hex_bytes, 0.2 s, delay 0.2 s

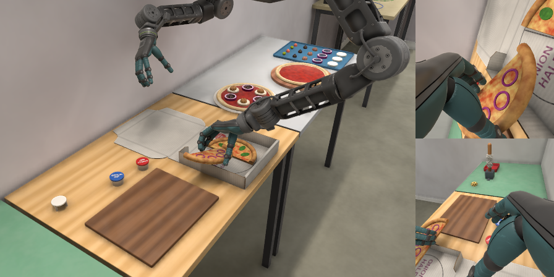R -161 535 1191, 48 82 -32, -53 -2 -85, 96, tips 15 -12 123, 21 106 124, 4 106 125, -13 107 122. L 20 716 990, -45 81 -36, 71 8 -70, 83, tips 17 7 125, 21 -95 127, 3 -86 127, -12 -85 121. Base. Camera 811, 0 55 83, 100 0 0

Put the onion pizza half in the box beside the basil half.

8008008008008008000008008008008008008008008008008008008008447D27DC91584195D4B0800800800800800800800800800800800800800800800
